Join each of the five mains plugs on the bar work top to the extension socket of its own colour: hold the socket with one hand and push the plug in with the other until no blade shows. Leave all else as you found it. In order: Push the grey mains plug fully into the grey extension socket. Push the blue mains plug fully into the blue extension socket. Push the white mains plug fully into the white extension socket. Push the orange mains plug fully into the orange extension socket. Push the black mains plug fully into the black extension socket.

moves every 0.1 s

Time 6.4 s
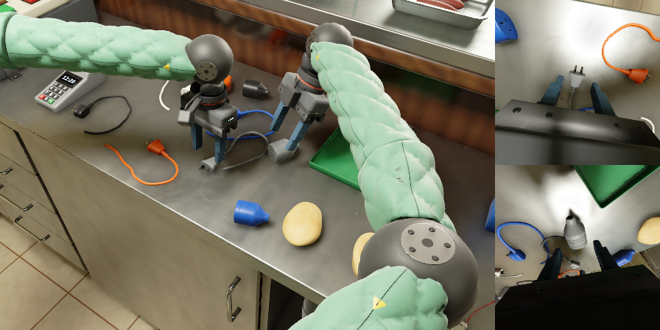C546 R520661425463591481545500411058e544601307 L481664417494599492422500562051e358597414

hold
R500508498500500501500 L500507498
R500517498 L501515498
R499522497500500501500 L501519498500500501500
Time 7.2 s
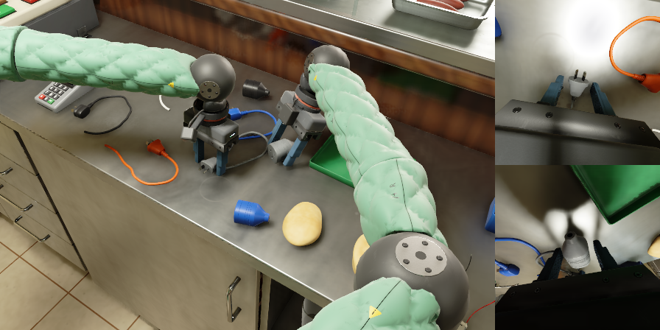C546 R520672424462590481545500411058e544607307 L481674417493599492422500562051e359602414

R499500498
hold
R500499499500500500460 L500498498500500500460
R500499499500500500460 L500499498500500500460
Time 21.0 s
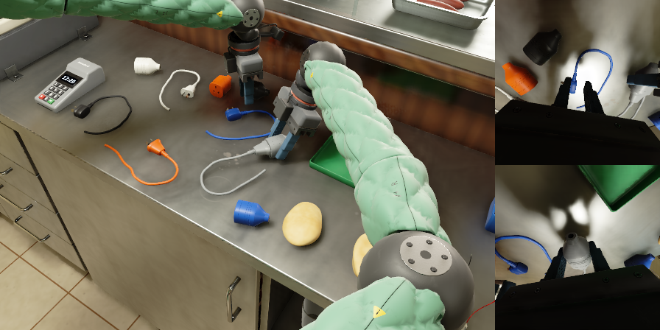C546 R517670426461591485536500407041e545606307 L501661460504600496531495405025e390570403

R499507498500500500500 L497509501e517527501
L499502500501499501500
hold
hold
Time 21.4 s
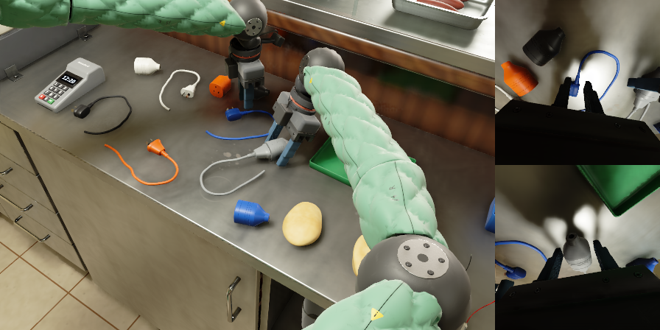C546 R517673426461591485536500407058e544607307 L501665461500600500534500406025e391573404

hold
R500498499
hold
L500498498
hold
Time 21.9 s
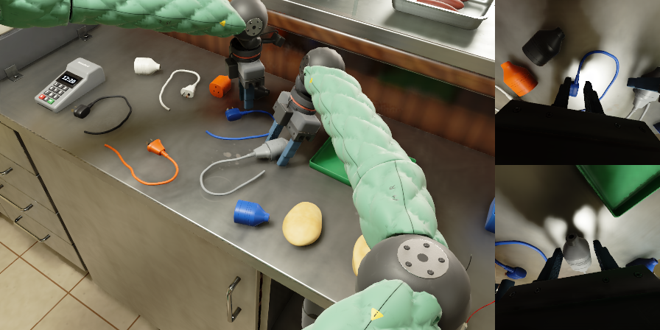C546 R517673426461591485536500407058e544607307 L501665461500600500534500406025e391573404

hold
hold
R501483499
R502469498500502499500
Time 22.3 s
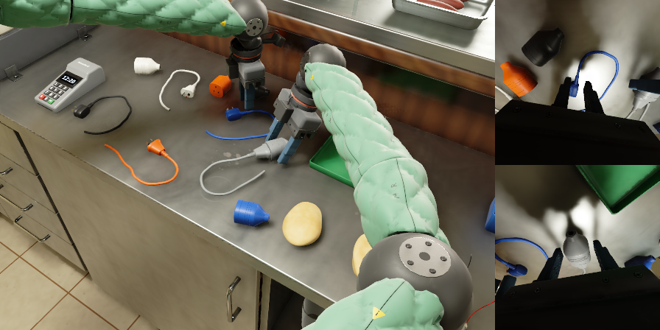C546 R518669426461591485536500407058e544606307 L501665461500600500534500406025e391573404

R499465489501507495500
R493472476501511492500
R489480466501514490500
R486487460500516489500 L500498499
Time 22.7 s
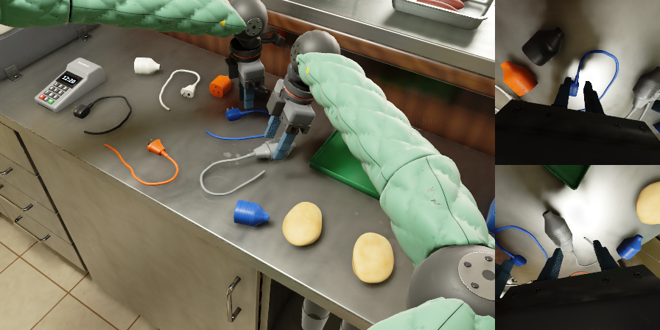C546 R515659415471595492519498402058e553597296 L501665461500600500534500406025e391573404

R484493457500516489500e518482474
R483495457501516489500
R483496456501516489500
R483497457500515490500 L498498499
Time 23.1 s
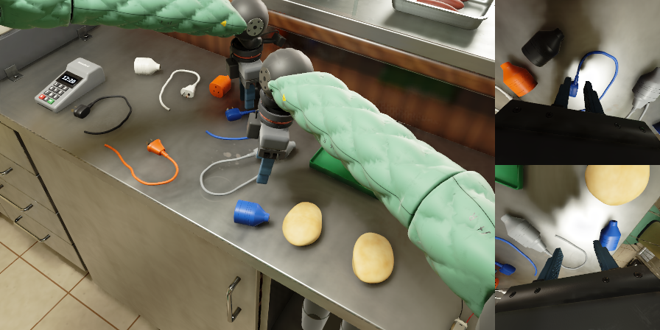C546 R508658397486599498496498400058e562587283 L502665461500600500534500406025e391574404

R483498456500516490500
R485500460500515490500
R489506469500511492500
R492512481500507495500e499500502
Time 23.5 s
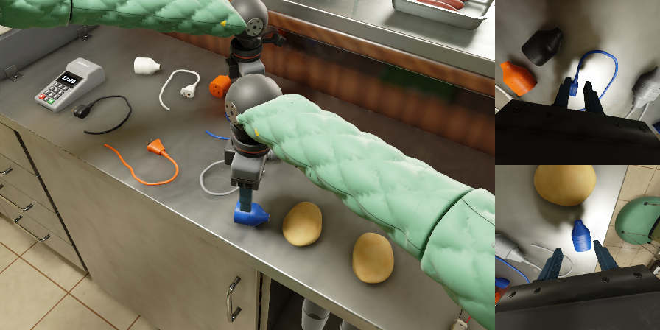C546 R503660383498600501477500403058e566581274 L501665461500600500534500406025e391574404

R496510491
R498503498499501499500 L499499500
hold
hold
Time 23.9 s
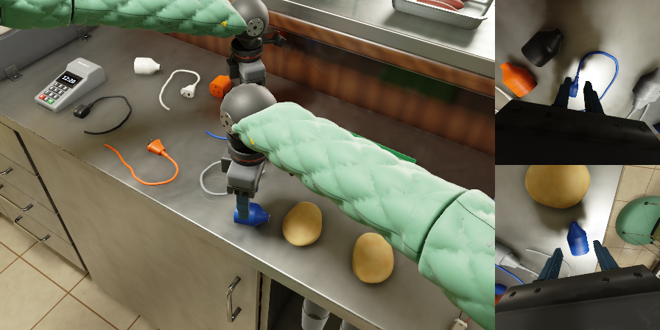C546 R502662382500600500475500403058e565581275 L502665461500600500534500406025e392574404

R498507498 L498505499
R498516498 L497513499
R498522499 L497517500
R499521500 L498516500500499501500
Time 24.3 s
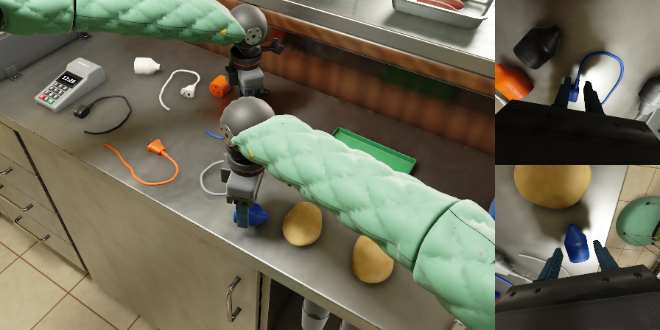C546 R502668381500600500475500403058e565584275 L501670461500600500534500406025e392576404

R499516500 L499513500
R499511499 L499509499500500500500
R498505499
R498500499
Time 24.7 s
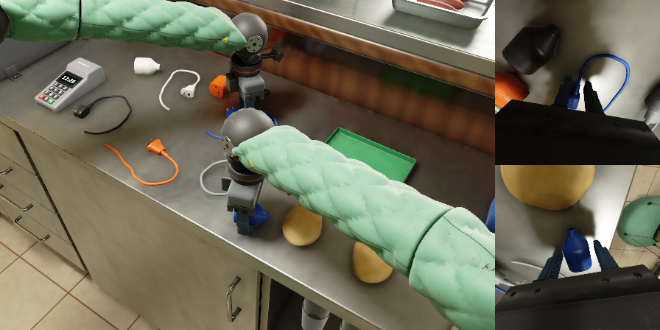C546 R502673381500600500475500403058e566587276 L501674461499600500534500406025e393579404

hold
R499498499501500500460 L499499499500500500475
R500499500500500500460
R500499500500500500460
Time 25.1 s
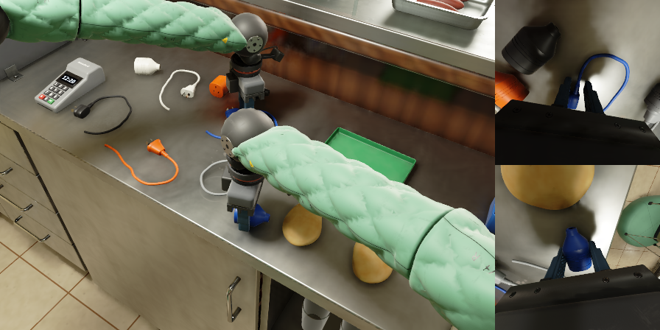C546 R502673381500600500475500403041e566587276 L501674461499600500534500406025e393579404

R499499499500500500490
R499499499500500499490
R499499499500500499490
hold
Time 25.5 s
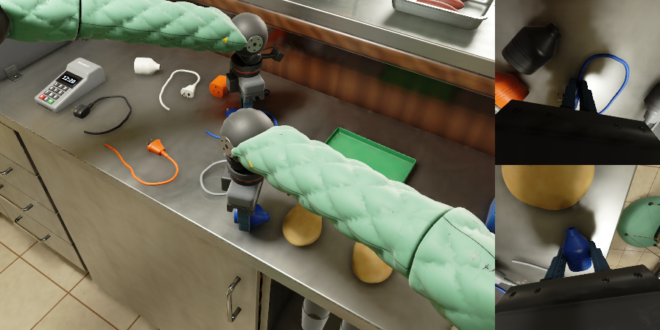C546 R502673381500600500475500403041e566587276 L501674461499600500534500406008e393579404

hold
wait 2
R499488499500500500500 L499485499499500499500
R499478500 L499472498497500497500
R499474502503501503500 L501466494493499494500
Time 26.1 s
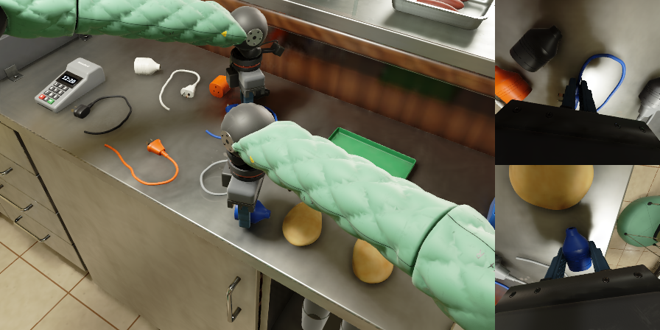C546 R502669382500600501475501403041e566585275 L501669461501600498534498406008e391577405

R499478503505502507500e505502491 L503471489489499491500
R502479506507502509500 L506472487486499489500
R504478509508502510500 L507471486485499487500
R505479511509503511500 L507472484485499487500
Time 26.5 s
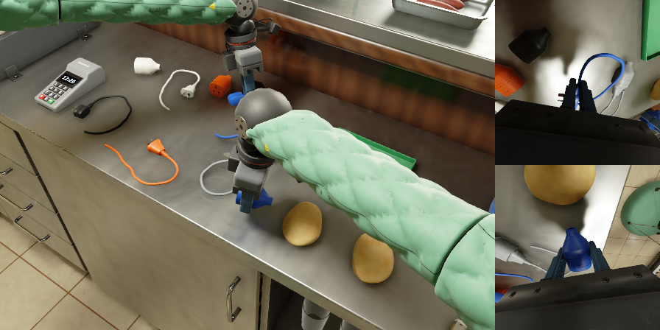C546 R503660384489599510472506404041e569585269 L504657456516597480534476409008e384578407

R505479512509503511500 L507471483484499488500e499518503
R506478512509503511500 L507469481484499488500e501517503
R507478512509503511500 L507469481484499487500e499518503
R508478512509503511500 L507470482485499487500
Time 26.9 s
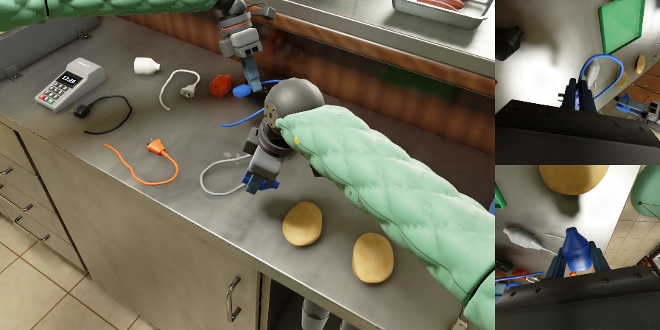C546 R506652389474594523466513407041e572589261 L507645449532586460529451418008e377580410

R507479513509503511500 L508470482485499487500
R507479513509503511500 L508470483485499487500
R508479513509503511500 L507469483484500487500
R507479513509503511500 L507470483484500488500
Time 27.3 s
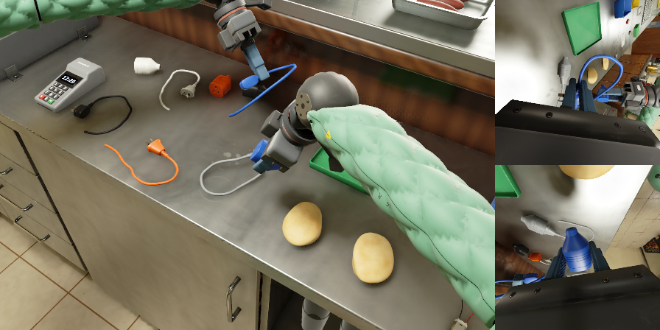C546 R510644395461585536460519410041e575594256 L511633442547568444518430431008e373586411

R507479513509503511500 L507469482484499488500
R508479513509503511500 L507469482485499488500
R508478513509503511500e500517501 L506468483485499487500
R508478513509503511500e500515501 L506468483484499487500
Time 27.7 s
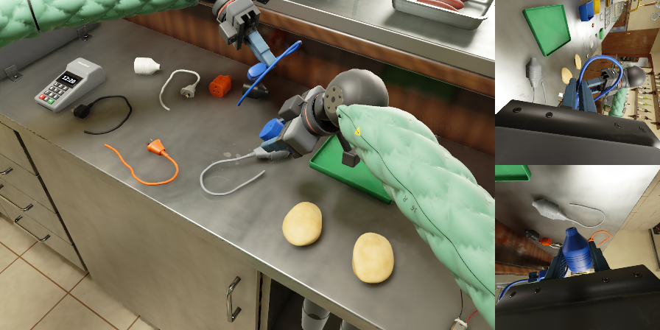C546 R513636401450572547453523415041e576599252 L515621435558545432505415448008e369593413

R508477513509503510500 L506468484484499487500e506523499
R508478513509503511500 L506468483484499487500
R507477512509503511500 L506467484485499487500
R508477512510503511500 L506469484484499487500
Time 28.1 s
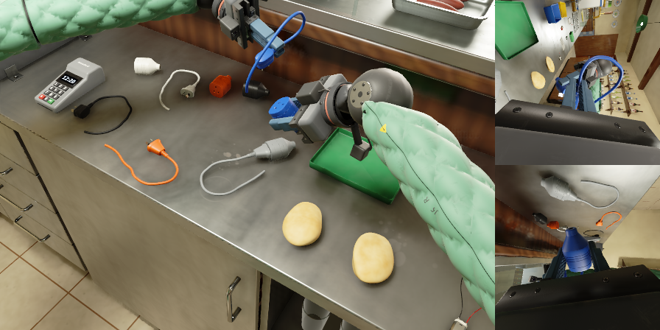C546 R517627406442557558445525420041e577605251 L518608428565518426490406468008e367601413

R507477512510502511500 L505468485484499487500
R507478513509503511500 L505468485484499487500
R507476513509503511500 L505468484485499487500
R507476511509503510500 L507471484485499488500e516527495
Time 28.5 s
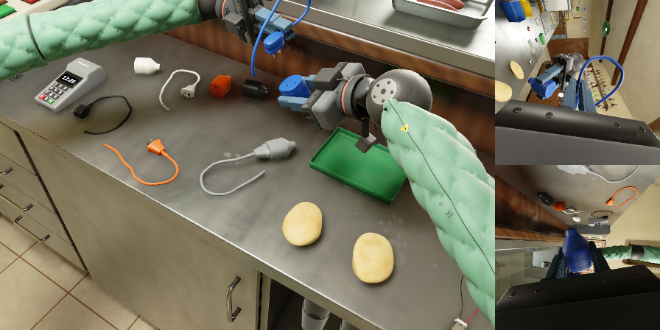C546 R521619411437542566439526425041e576613251 L520596423567493426475404486008e367610413

R505478509508503509500 L508474485486500488500e520524494
R502480506506502507500 L508488488489500491500e522523494
R498484503504501505500 L507502492493500495500e521522494
R497489502 L504505497
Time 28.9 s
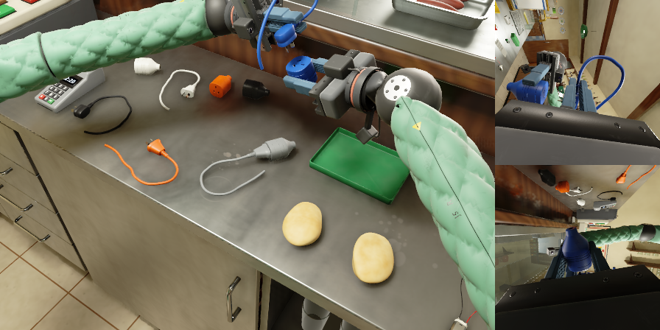C546 R523610415435527571433526430041e575617251 L524590418564471429462408503008e370619412

hold
hold
hold
R498498499
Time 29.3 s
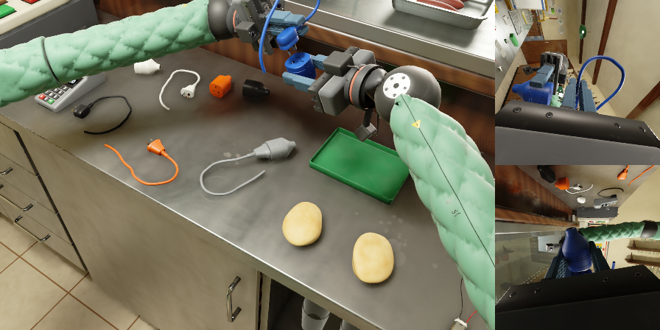C546 R522609415435526572433526430041e575617252 L525591418564470429461408504008e371619411

R498498499 L499500499501499499500
L500503498502497500500
L501504498503497500500
L501504499
